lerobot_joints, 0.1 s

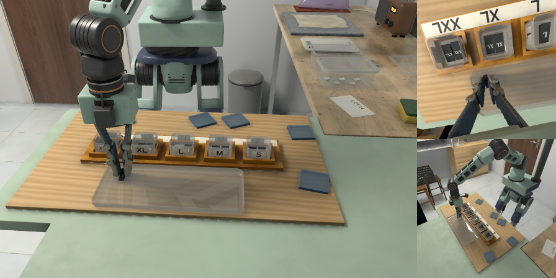R joints -14 58 -33 82 37 51 -31, 606 -67 37, 0 1 -100, -1 100 0, 11. Torso joints 394. Base. Camera 1174 122 492, -83 0 -56, 0 100 0
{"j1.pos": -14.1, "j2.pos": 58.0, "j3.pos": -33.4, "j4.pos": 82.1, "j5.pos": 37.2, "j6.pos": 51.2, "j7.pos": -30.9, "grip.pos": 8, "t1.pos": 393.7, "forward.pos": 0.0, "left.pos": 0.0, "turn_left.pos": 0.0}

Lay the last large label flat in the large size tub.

{"j1.pos": -15.0, "j2.pos": 56.9, "j3.pos": -34.4, "j4.pos": 82.4, "j5.pos": 36.9, "j6.pos": 52.0, "j7.pos": -30.5, "grip.pos": 7, "t1.pos": 393.7, "forward.pos": -0.2, "left.pos": -0.2, "turn_left.pos": 0.0}
